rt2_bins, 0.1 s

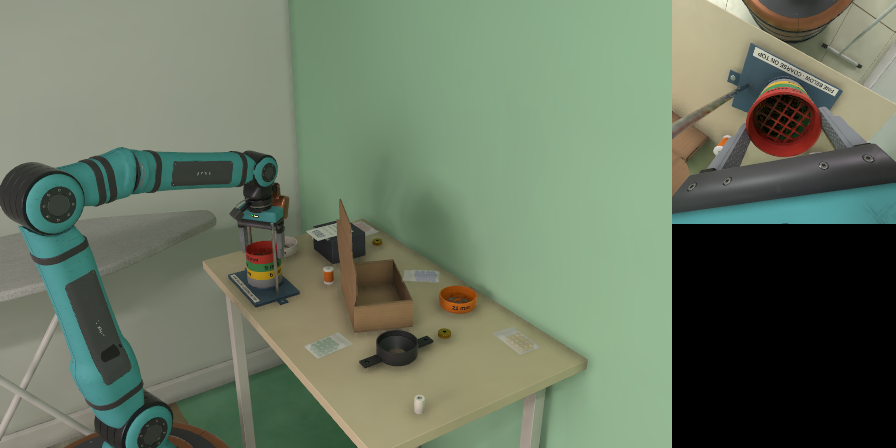R 493 103 104, -1 0 -100, -52 85 0, 93. Camera -273 -1287 870, 54 74 -41, 80 -60 -3

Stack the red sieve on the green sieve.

0 128 128 128 128 128 128 0
